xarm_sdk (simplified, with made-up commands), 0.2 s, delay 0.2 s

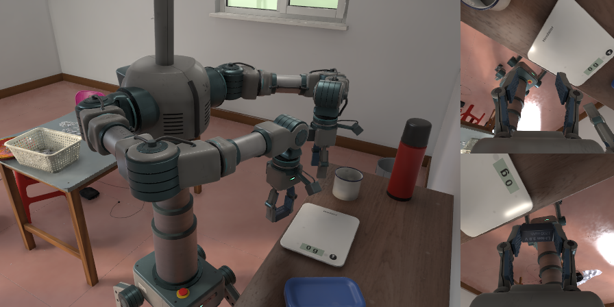R 445 7 925, -1 -1 -100, -15 -99 1, 49. L 425 209 958, 2 -1 -100, 71 -70 2, 60. Base. Camera 856 -610 1480, -61 64 -47, 72 70 2
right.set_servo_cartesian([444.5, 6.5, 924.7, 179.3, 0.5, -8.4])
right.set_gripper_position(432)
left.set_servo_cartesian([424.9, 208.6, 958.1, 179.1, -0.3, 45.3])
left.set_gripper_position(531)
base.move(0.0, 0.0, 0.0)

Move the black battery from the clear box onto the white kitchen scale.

right.set_servo_cartesian([483.0, 111.7, 897.2, 179.8, -0.1, -8.4])
right.set_gripper_position(349)
left.set_servo_cartesian([362.2, 316.3, 963.7, 179.5, -0.2, 45.3])
base.move(-0.1, -0.1, 0.0)
